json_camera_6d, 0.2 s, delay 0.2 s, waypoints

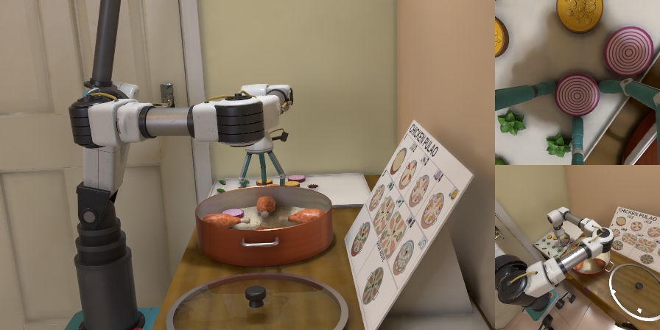R 49 99 1709, 10 96 27, -7 28 -96, 56, tips 0 -38 200, 32 19 200, -25 15 199. Base. Camera 549, -7 -97 -25
{"arm": {"position": [0.049, 0.099, 1.709], "rotation": [0.993, -0.076, -0.094, -0.070, 0.276, -0.959], "gripper": 0.056, "thumb": [0.000, -0.038, 0.200], "index": [0.032, 0.019, 0.200], "middle": [-0.025, 0.015, 0.199]}, "base": [0.000, 0.000, 0.000]}

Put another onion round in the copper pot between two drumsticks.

{"arm": {"position": [0.049, 0.099, 1.709], "rotation": [0.993, -0.069, -0.092, -0.070, 0.278, -0.958], "gripper": 0.038, "thumb": [0.000, -0.035, 0.199], "index": [0.028, 0.016, 0.199], "middle": [-0.020, 0.011, 0.198]}, "base": [0.000, 0.001, 0.000]}
